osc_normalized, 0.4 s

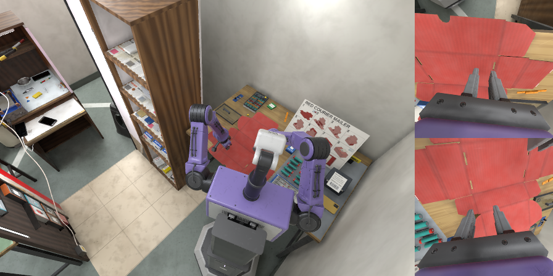R 501 15 266, 26 19 -95, 33 90 27, 42. L 469 223 195, 26 -14 -96, 51 86 1, 25. Base. Camera -334 40 1442, 54 21 -82, 37 -93 0

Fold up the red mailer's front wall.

[-0.024, 0.225, -0.276, -0.194, 0.278, -0.024, 0.11, -0.431, 0.265, -0.016, -0.085, -0.225, -0.541, 0.99, 0.000, 0.000, 0.000]
